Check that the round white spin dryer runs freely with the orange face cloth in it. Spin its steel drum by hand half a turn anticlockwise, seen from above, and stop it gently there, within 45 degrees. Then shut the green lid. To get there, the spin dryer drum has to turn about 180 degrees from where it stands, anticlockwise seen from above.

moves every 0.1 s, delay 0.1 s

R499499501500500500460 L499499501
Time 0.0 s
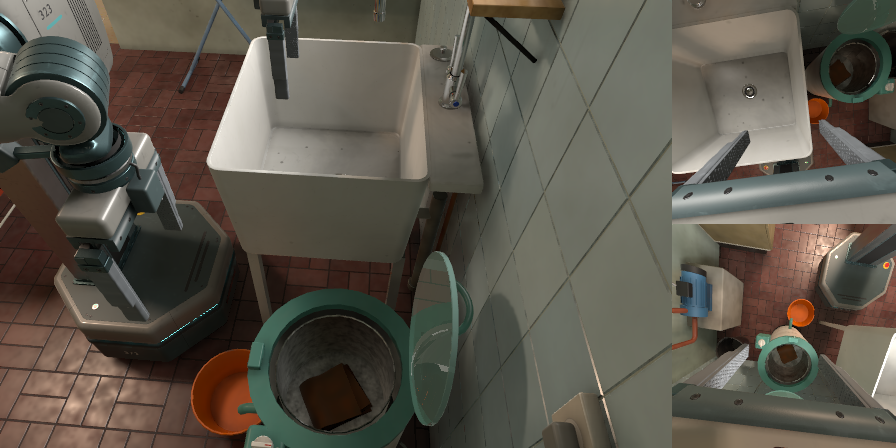C551 R442626331500600500508500600128e358553317 L477626442500600500492500400128e461572525

R495504499500499500460
R490512497500497500460
R482525492500494500460
R475536488499491499460
R470545486499489500460
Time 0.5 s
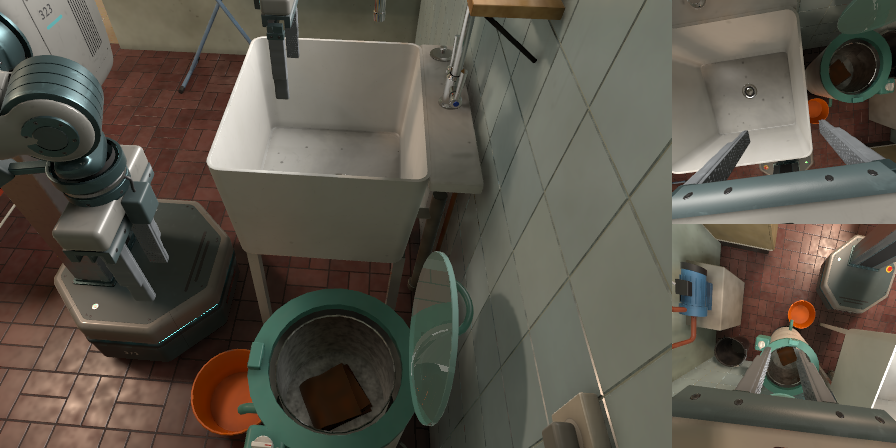C551 R439630329500600500504500600035e355557315 L477626442500600500492500400128e461572524

R469550485499488500466
R470554486499487500500e474547485
R471557487499486500500e476531492
R472560488499486500500e477519496
R474564490499486500500e485513498
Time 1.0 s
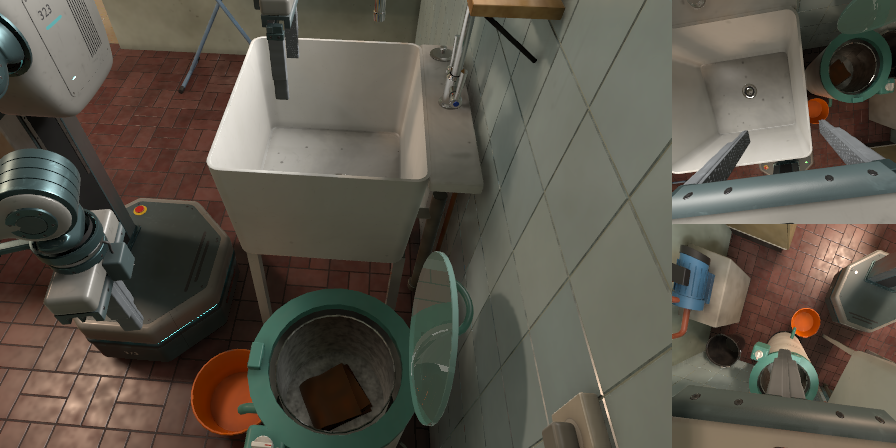C551 R428650323501600500489500599000e344576308 L477626442500600500492500400128e461572524

R478568492499485500500e492515497
R486571496499485500500
R495571501499485500500
R507569508499485500500
R519565515499485499500
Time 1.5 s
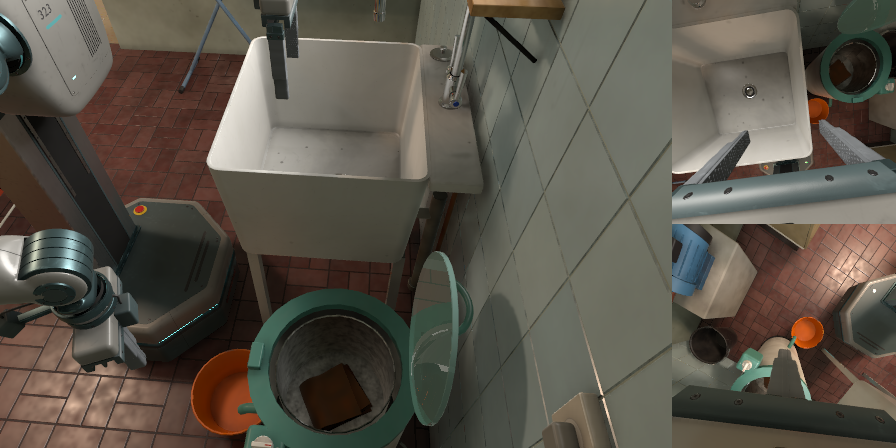C551 R421677320501600499469501595000e341583306 L477626442500600500492500400128e461572524

R532558522499486499500
R541550527499486499500
R549541532499486499500
R555533534498486499500
R559526537498485499500
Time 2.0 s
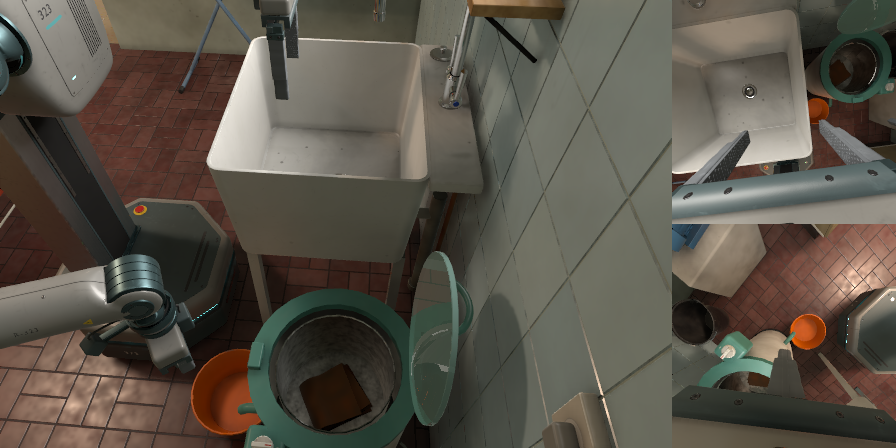C551 R436702329502600499449502586000e351619305 L477626442500600500492500400128e461572524

R562521538498485499500
R563517538499485499500
R563514538499485499500
R563512538499485499500
R563511538498485499500
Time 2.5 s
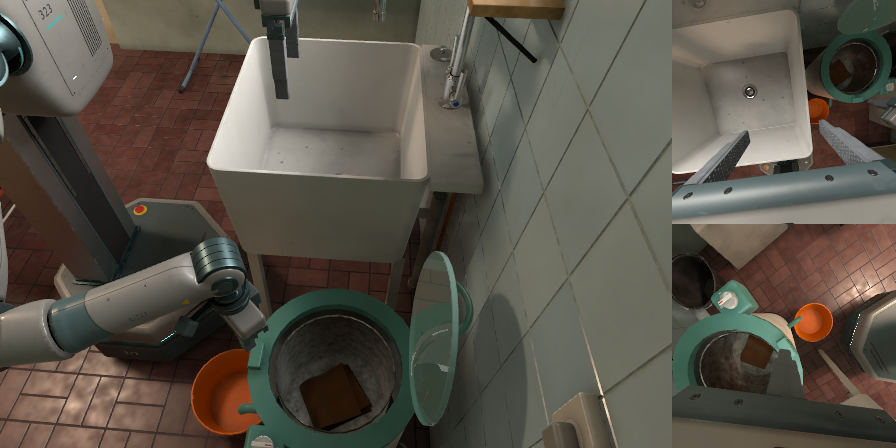C551 R461711344502600499432503573000e375647318 L477626442500600500492500400128e461572524

R564510539498485499500
R564511538498485499500
R564512538499486498500
R563514537499486498500
R561519536499486498500
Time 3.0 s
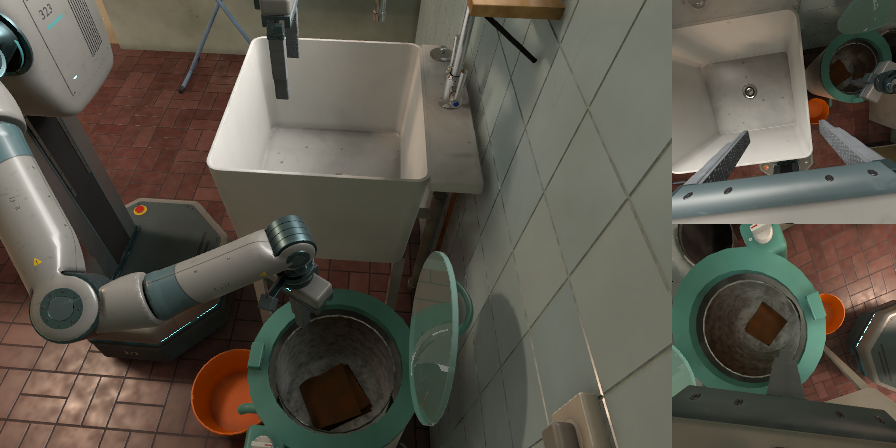C551 R486716359503600498419504558000e400655334 L477626442500600500492500400128e461572524

R555527532499486499500
R542538525499488498500
R526545518499491498500
R513544510499494498500
R505537506
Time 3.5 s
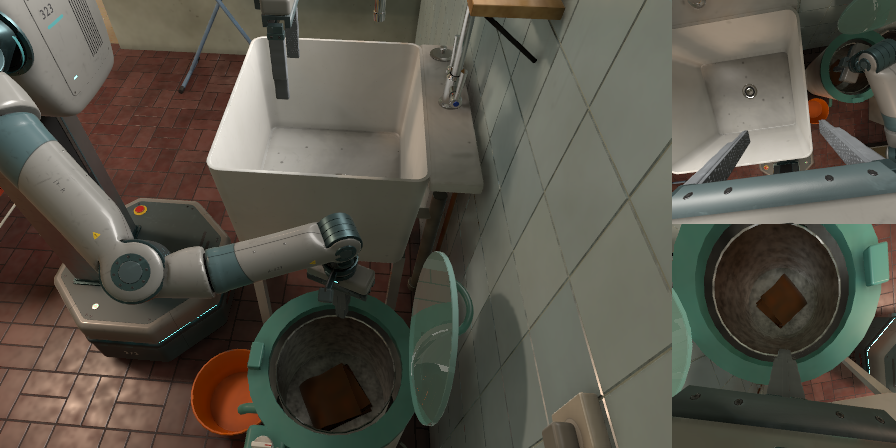C551 R505730370504600498410504543000e418658352 L477626442500600500492500400128e461572524

R501527502
R500519501
hold
hold
hold
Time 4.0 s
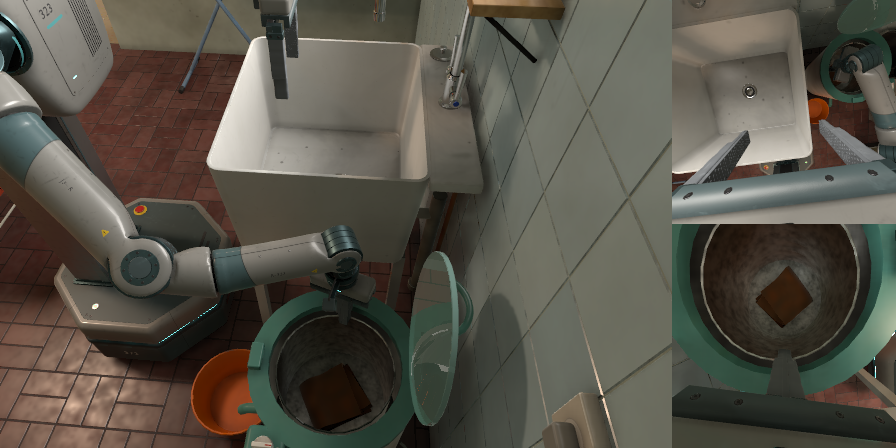C551 R506739370505600498409506542000e419661356 L477626442500600500492500400128e461572524

hold
R493504502500500501500
R488503502501500502500
R479503503501500504500
R473503503502500504500
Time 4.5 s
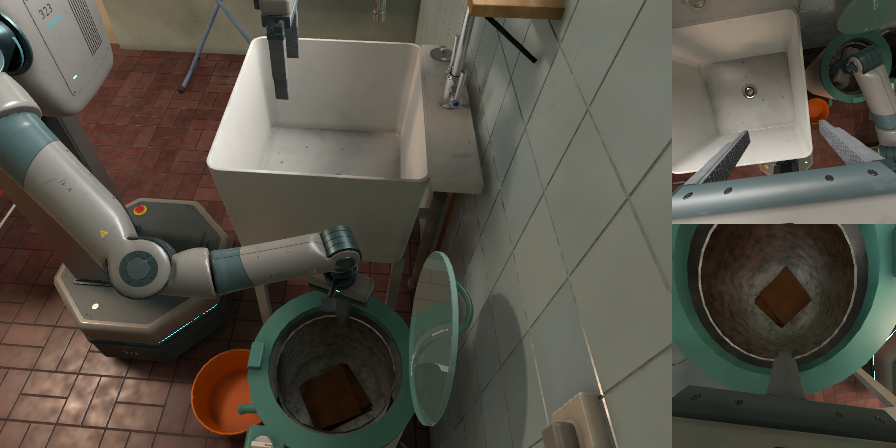C551 R504739370504600498409505542000e419661356 L477626442500600500492500400128e461572524

R465503501
R459503498501501503500
R453503491
R449503484
R449503475501500501500
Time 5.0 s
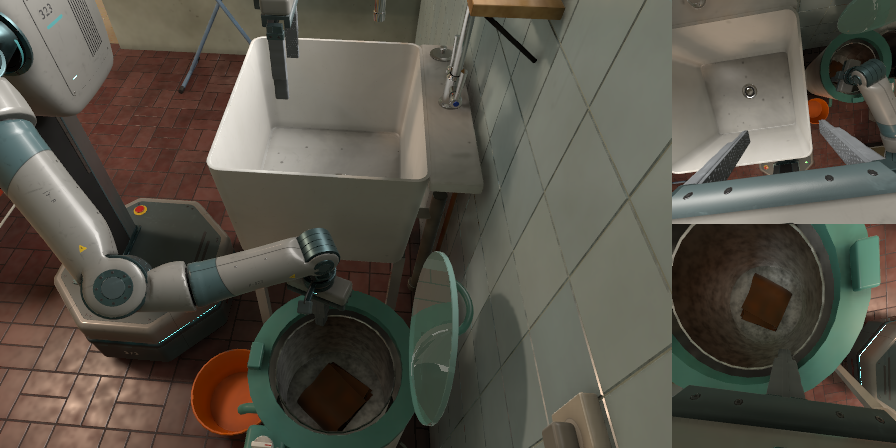C551 R491739369501600499409501542000e410664348 L477626442500600500492500400128e461572524

R451503467
R457503459
R463503454
R471503449
R478503445
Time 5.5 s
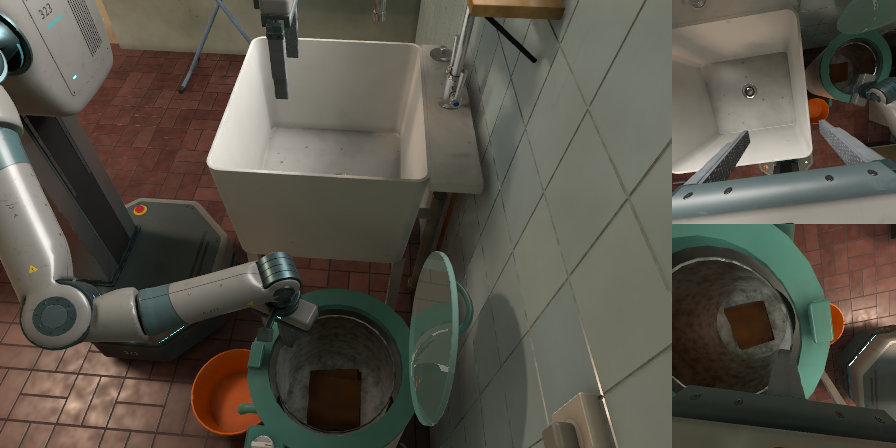C551 R474739355501600500409501541000e393662334 L477626442500600500492500400128e461572524

R487503442
R495503441
R506503442
R514503444499501500500
R523502447498501497500
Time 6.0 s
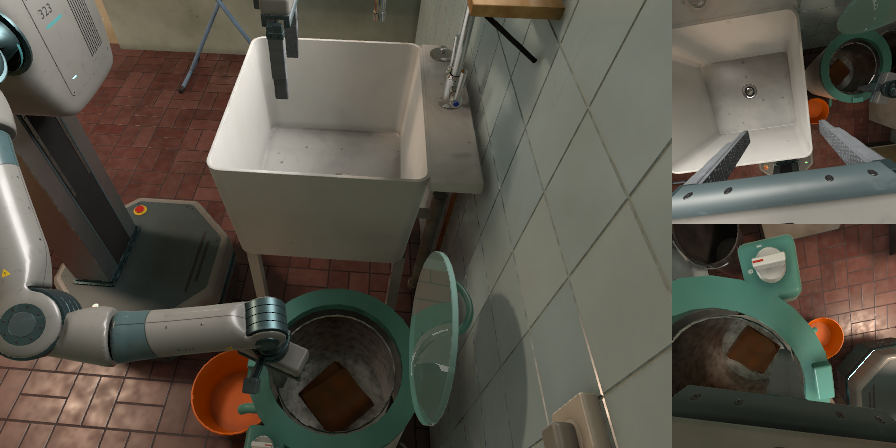C551 R472739332500600500409500541000e387657328 L477626442500600500492500400128e461572524

R531502451497500495500
R538502459495500491500
R543501467494500488500
R543501476494500488500
R542501484494500489500
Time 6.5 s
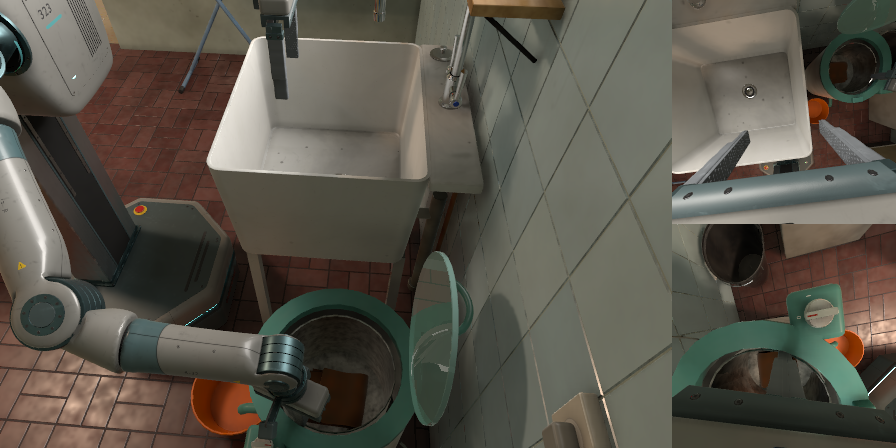C551 R486738314510599496410511542000e396655331 L477626442500600500492500400128e461572524

R536501491496500491500 L499499501
R530502497497500493500
R523502500
R516502502
R509502503
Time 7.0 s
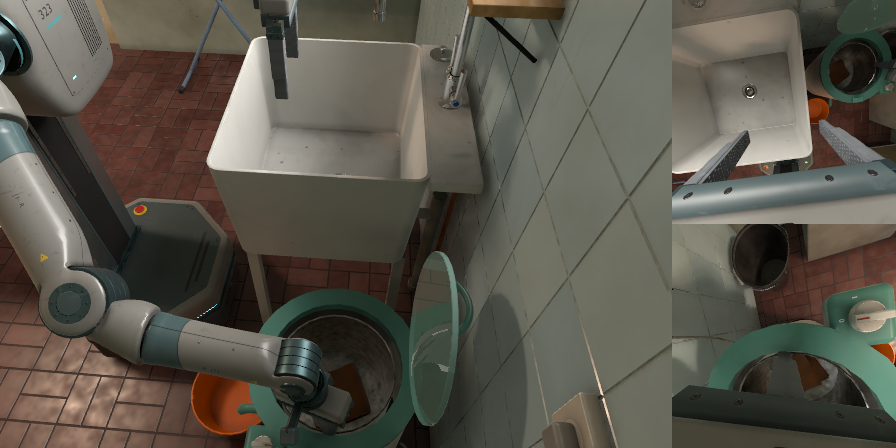C551 R499738310519598490411522540000e404654336 L477626442500600500492500400128e461572524

L500500501
hold
hold
hold
R500493505
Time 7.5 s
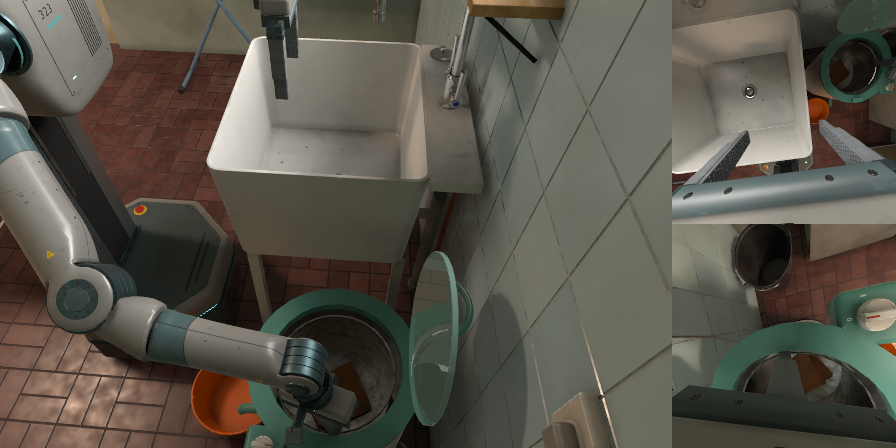C551 R500738310520598490411522540000e406654337 L477626442500600500492500400128e461572524

R500481505 L499499501
R501461504500500498500
R501443502499499497500
R504432505499497495500
R508427510499495493534 L498499502
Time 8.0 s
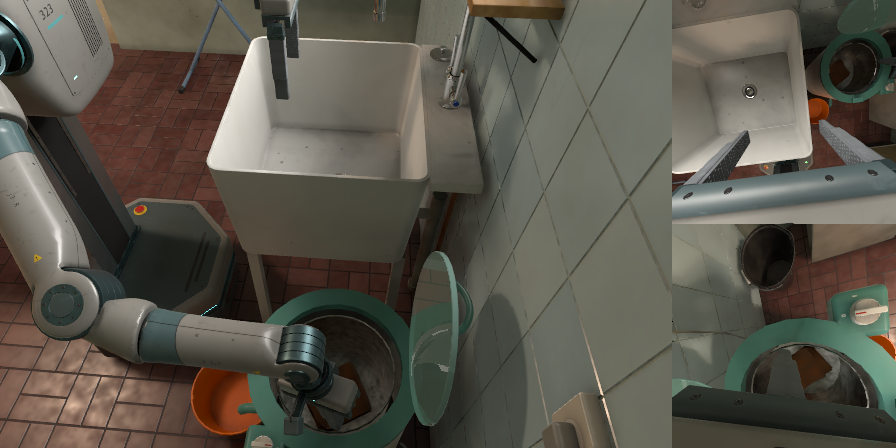C551 R501726311522597490411524540000e403651334 L477626442500600500492500400128e461572524

R513426515498493492500
R516426518498493492500
R519427520498493491500
R521428522498493491500 L499499501
R523429522498493491500
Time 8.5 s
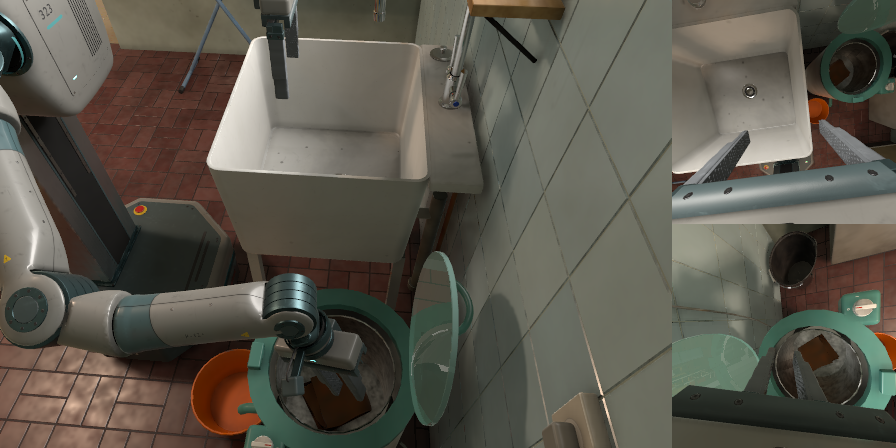C551 R507698317533594490412535531034e400643327 L477626442500600500492500400128e461572525

R525429523498492491500
R528430524498492491500
R531431525498493491500
R533433526498493491500
R536435526498493491500
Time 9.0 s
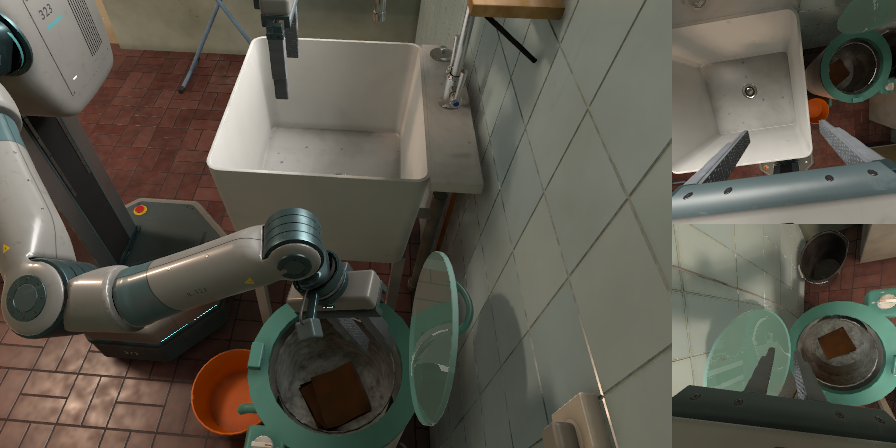C551 R519670326546588491414547521034e405636327 L477626442500600500492500400128e461572524

R540437525498493491500
R545441523497493491500
R551449521497493491500
R555459518497493492500
R553474511498495493500
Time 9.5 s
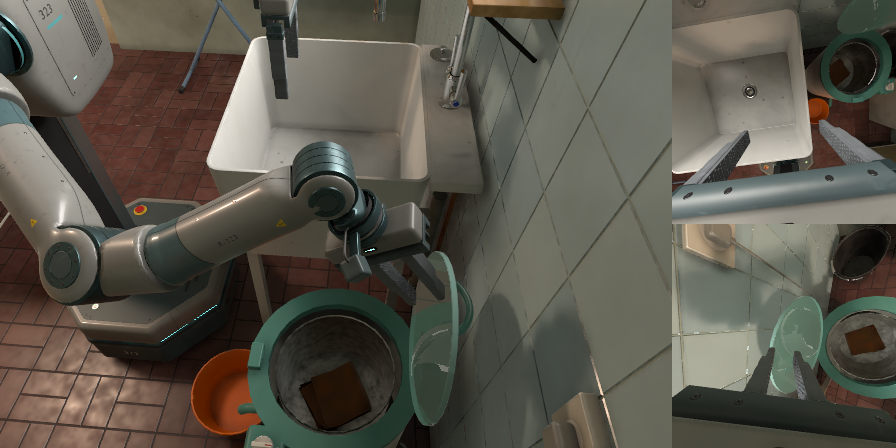C551 R537647335557582493418557511034e418626334 L477626442500600500492500400128e461572524

R549489505499497495500
R542504501499498496500
R534514499
R520523499
R505526500499500500500
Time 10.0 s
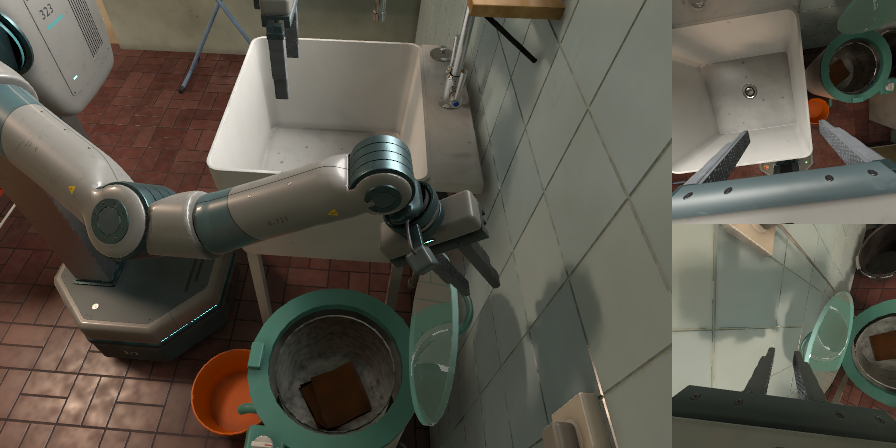C551 R555646336561579496421561507034e432619347 L477626442500600500492500400128e461572524

R483521501500501505500
R465512503500501510500
R453505505501500514500
R447506505501500517500
R447509505502500518500
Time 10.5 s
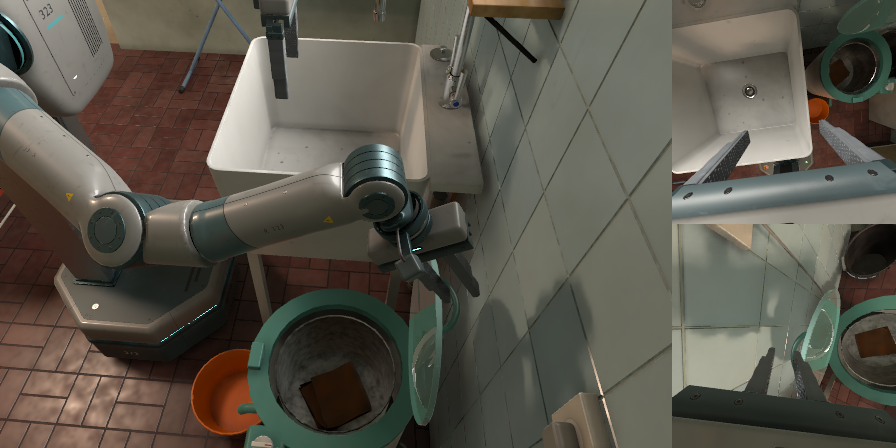C551 R548651337555584495417555507033e430622345 L477626442500600500492500400128e461572524

R448510505502500518500
R450512505502500517500e492499490
R453513504501500517500
R460513504501500515500
R469514504501500513500
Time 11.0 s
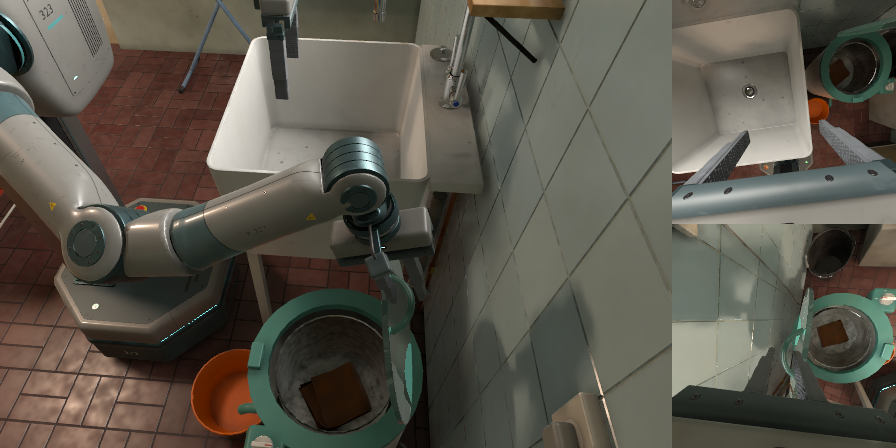C551 R527657339532595497406532508034e425623340 L477626442500600500492500400128e461572524

R484518502501500509500
R498521501
R506522501
R507519501
R504512501
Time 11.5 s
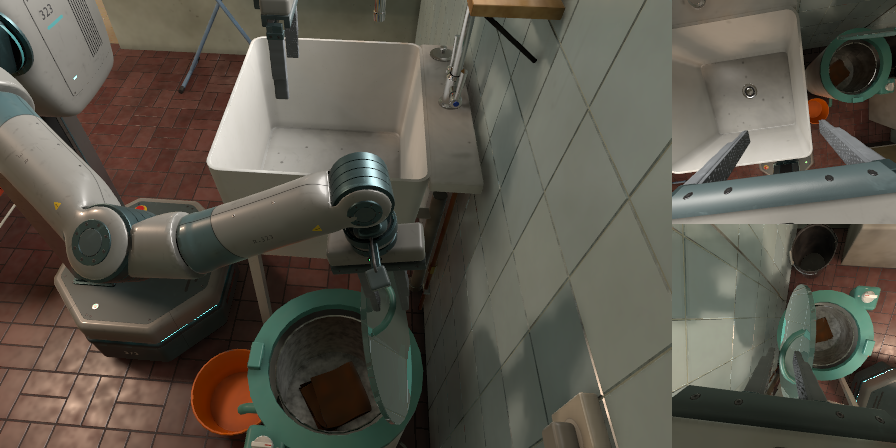C551 R523665339522597498403523508034e426624341 L477626442500600500492500400128e461572524

hold
hold
L499499501
hold
hold
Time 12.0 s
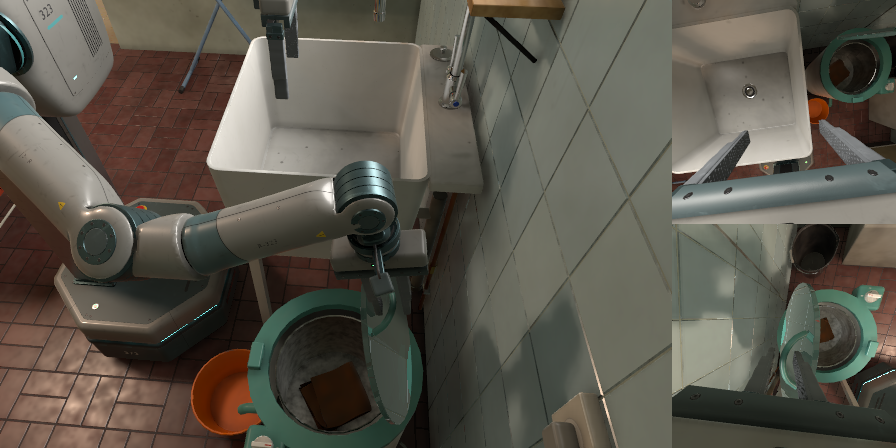C551 R524667339523597498403523508034e426625342 L477626442500600500492500400128e461572524

hold
hold
R498497502
hold
hold
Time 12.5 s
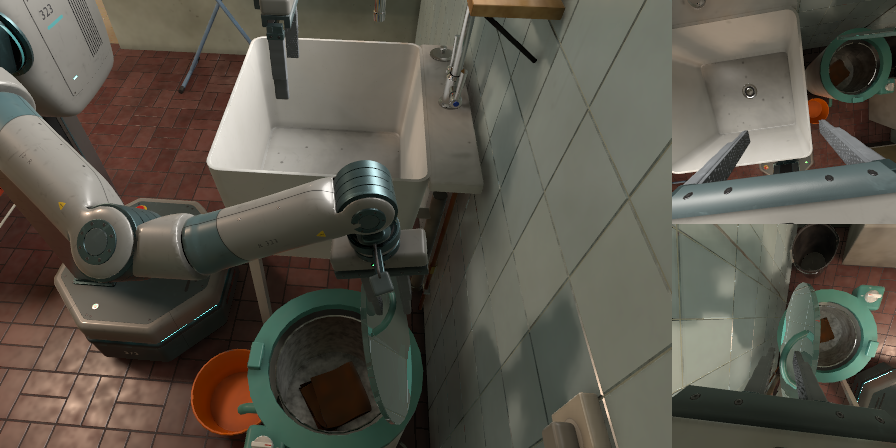C551 R524667339523597498403523508034e426625342 L477626442500600500492500400128e461572524

hold
R499498501500500500466
hold
hold
hold
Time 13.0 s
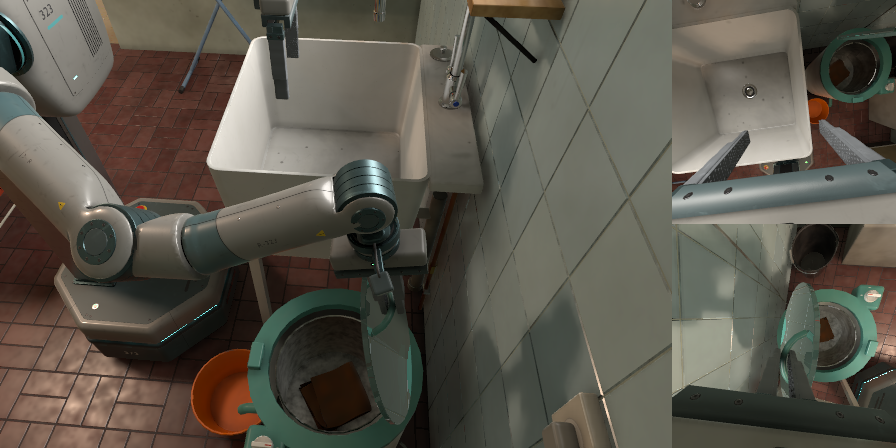C551 R524667339522597498403523508014e426625342 L477626442500600500492500400128e461572524

R498498501
R493500502
R484502503
R470508504
R457514505
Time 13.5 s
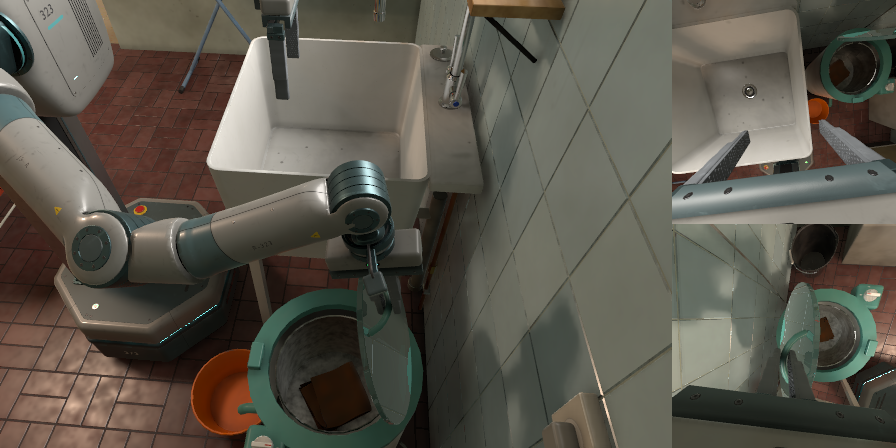C551 R521668339523597498403523509014e425626340 L477626442500600500492500400128e461572524

R447522505
R443528506
R442535506
R444540506
R447544505
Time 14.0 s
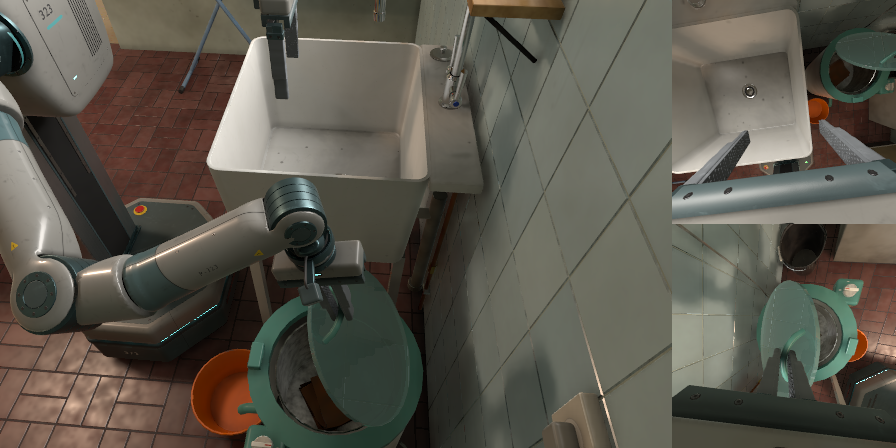C551 R501678341524597498403524509014e407636328 L477626442500600500492500400128e461572524

R450548505
R455551505
R459555504
R464557504
R469559504
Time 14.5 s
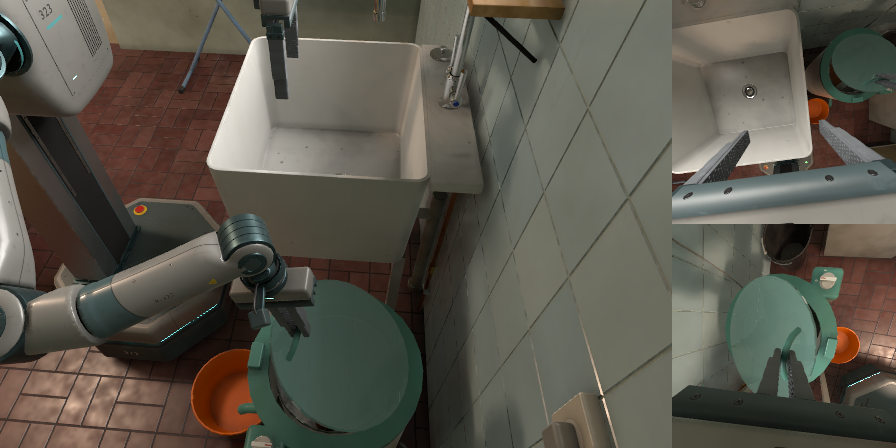C551 R483698343524597498403524508013e388644321 L477626442500600500492500400128e461572524

R475555503
R481550502
R486540502
R490532502
R493522501
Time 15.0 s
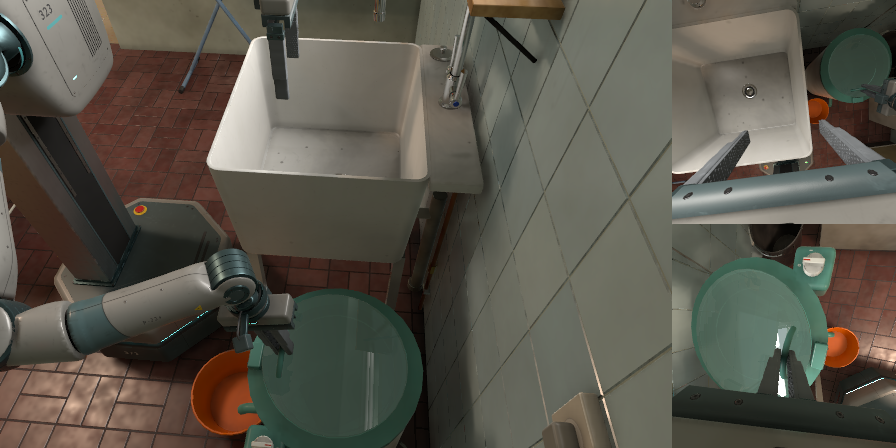C551 R475719343524597498403524508012e378650320 L477626442500600500492500400128e461572524

R495516501
hold
hold
hold
hold
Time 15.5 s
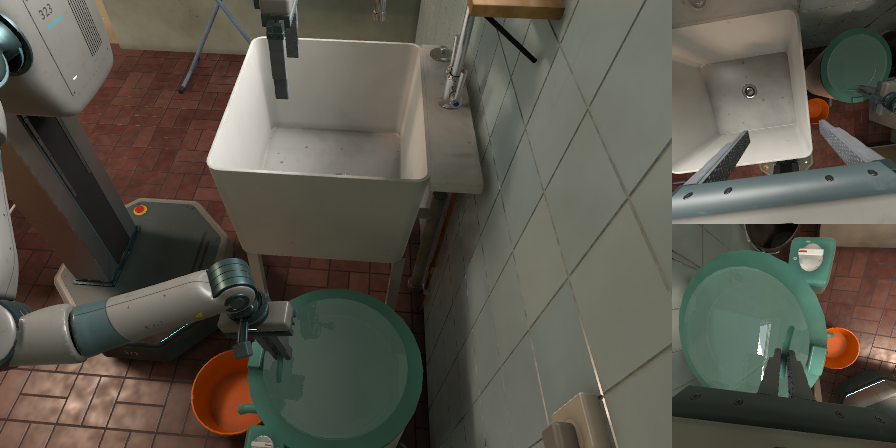C551 R474724343523597498403523508012e377652321 L477626442500600500492500400128e461572524

R498501501500500501518
hold
hold
hold
R499497501500500500540
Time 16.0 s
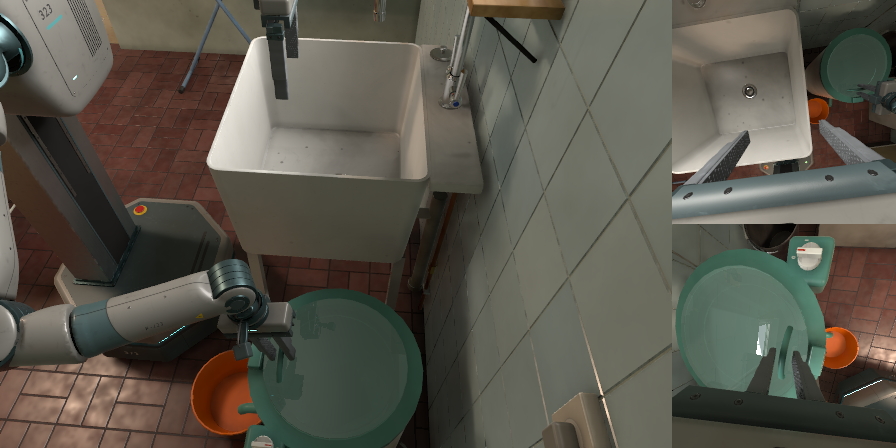C551 R473725343522597498403523508030e377652321 L477626442500600500492500400128e461572524

R499492501500500500540
R499484501500500500515
R496471501
R494457501
R490448501
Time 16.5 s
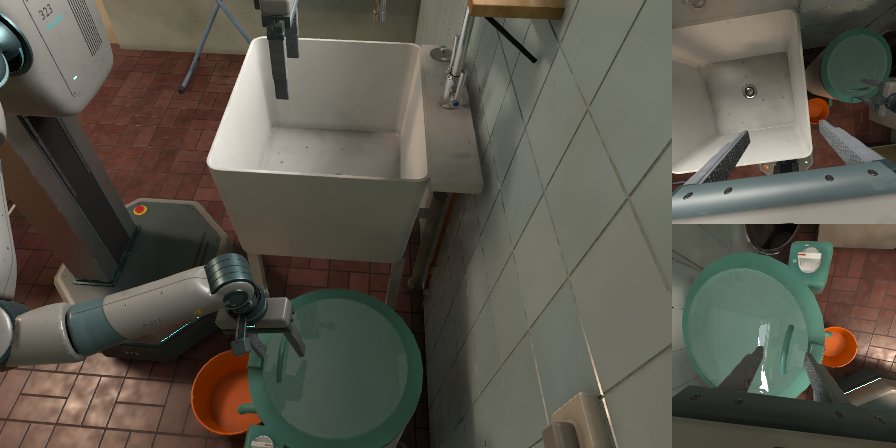C551 R473720343523597498403523508075e377651320 L477626442500600500492500400128e461572524

R486444502
R483447502
R481454502
R483464502
R486474502
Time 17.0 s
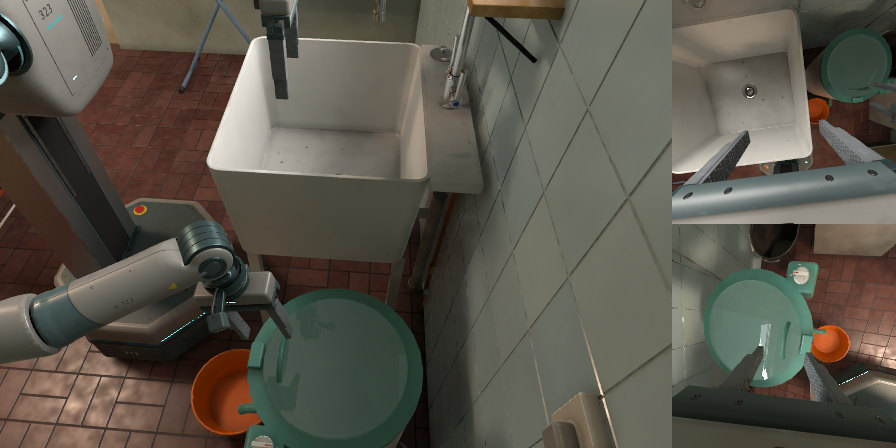C551 R468701344523597498403523508075e374641315 L477626442500600500492500400128e461572524

R491485502
hold
hold
hold
hold
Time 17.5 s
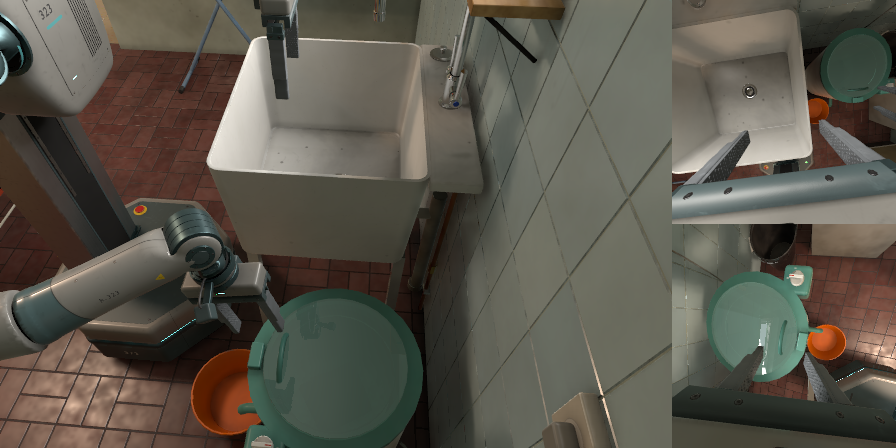C551 R465695344522597498403522508075e372637313 L477626442500600500492500400128e461572524

hold
hold
hold
hold
hold
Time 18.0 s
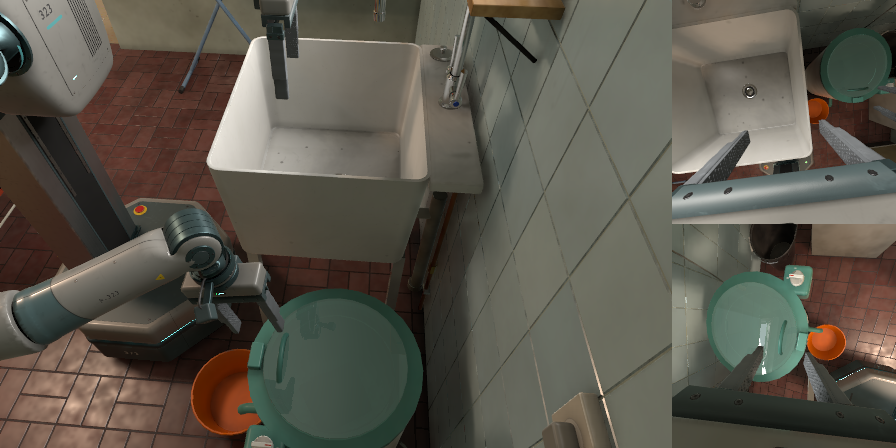C551 R465695344522597498403522508075e372637313 L477626442500600500492500400128e461572524

hold
hold
hold
hold
hold
